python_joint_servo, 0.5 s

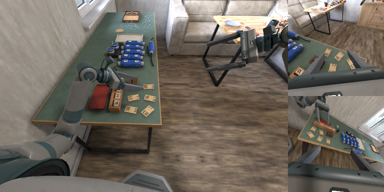R joints 58 38 -29 88 -81 83 -70, 705 -183 305, 20 81 -55, 91 6 42, 128. L joints 20 26 -5 128 59 -87 172, 587 165 167, 52 -62 -59, -73 -68 7, 97. Torso joints 674. Camera 131 16 634, 62 14 -77, 22 -98 0
right.servo_j([1.014, 0.669, -0.504, 1.538, -1.422, 1.441, -1.218])
right.gripper.move(0.128)
left.servo_j([0.357, 0.456, -0.083, 2.232, 1.023, -1.526, 3.008])
left.gripper.move(0.097)
torso.move(0.674)

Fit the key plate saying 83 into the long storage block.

right.servo_j([1.015, 0.668, -0.504, 1.536, -1.423, 1.441, -1.219])
left.servo_j([-0.015, 0.039, -0.066, 2.437, 0.463, -1.539, 2.855])
left.gripper.move(0.068)
